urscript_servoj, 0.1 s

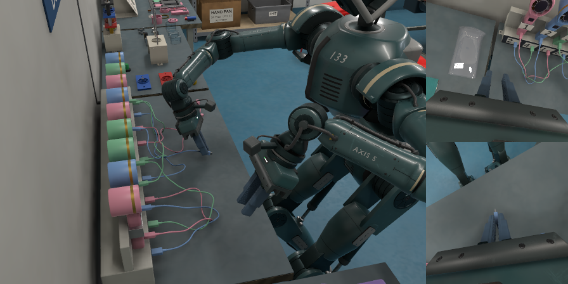R joints 76 31 -87 85 103 -86 -111, 435 -88 43, -35 24 -90, 32 94 13, 8. L joints 74 84 -58 126 77 -80 42, 436 351 220, 52 0 -86, 0 -100 0, 23. Torso joints 315. Base. Camera 627 926 791, -17 -80 -57, -98 22 -1
servoj([1.3207, 0.5335, -1.5141, 1.4803, 1.8043, -1.4964, -1.9326]) # right
rq_move(237) # right
servoj([1.2877, 1.4577, -1.0197, 2.2014, 1.3429, -1.4022, 0.7336]) # left
rq_move(201) # left
set_torso([0.315])
set_base([0.000, 0.000, 0.0000])

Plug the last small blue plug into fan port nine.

servoj([1.2898, 0.6580, -1.4957, 1.6474, 1.7376, -1.2720, -1.7154]) # right
rq_move(254) # right
servoj([1.2864, 1.4587, -1.0207, 2.2021, 1.3416, -1.4006, 0.7341]) # left
set_base([0.000, 0.000, -0.0002])
